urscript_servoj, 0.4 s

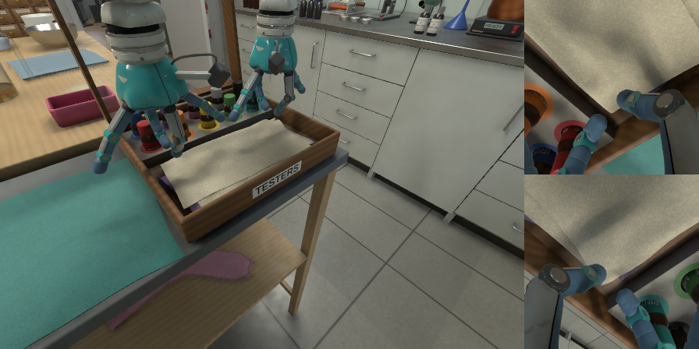R joints 71 50 -80 80 87 -73 28, 525 -265 917, 0 2 -100, 96 28 1, 16, tips 0 -15 123, 97 0 108, 0 15 123, -95 0 110. L joints 87 3 -89 52 -87 74 -98, 480 -59 919, 1 0 -100, -96 -28 -1, 16, tips 0 15 123, 96 0 108, 0 -15 123, -96 0 108. Torso joints 522. Base. Head -29 41. Camera 150 -40 1123, 66 -36 -66, -48 -88 0
servoj([1.2380, 0.8714, -1.3954, 1.3989, 1.5141, -1.2783, 0.4951]) # right
rq_move(222) # right
set_thumb([0.000, -0.015, 0.123]) # right
set_index([0.097, 0.000, 0.108]) # right
set_middle([0.000, 0.015, 0.123]) # right
set_ring([-0.095, 0.000, 0.110]) # right
servoj([1.5244, 0.0501, -1.5567, 0.9089, -1.5136, 1.2843, -1.7154]) # left
rq_move(222) # left
set_thumb([0.000, 0.015, 0.123]) # left
set_index([0.096, 0.000, 0.108]) # left
set_middle([0.000, -0.015, 0.123]) # left
set_ring([-0.096, 0.000, 0.108]) # left
set_torso([0.522])
set_base([0.000, 0.000, 0.0000])
set_head([-0.4980, 0.7215])

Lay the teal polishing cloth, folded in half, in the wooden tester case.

servoj([1.2642, 0.9036, -1.3762, 1.4411, 1.5328, -1.3170, 0.5084]) # right
rq_move(218) # right
set_thumb([0.000, -0.016, 0.123]) # right
set_index([0.096, 0.000, 0.108]) # right
set_middle([0.000, 0.016, 0.123]) # right
set_ring([-0.097, 0.000, 0.108]) # right
servoj([1.5616, 0.0803, -1.5368, 0.9611, -1.4970, 1.3141, -1.6894]) # left
rq_move(217) # left
set_thumb([0.000, 0.016, 0.123]) # left
set_index([0.097, 0.000, 0.108]) # left
set_middle([0.000, -0.016, 0.123]) # left
set_base([0.000, 0.000, 0.0004])
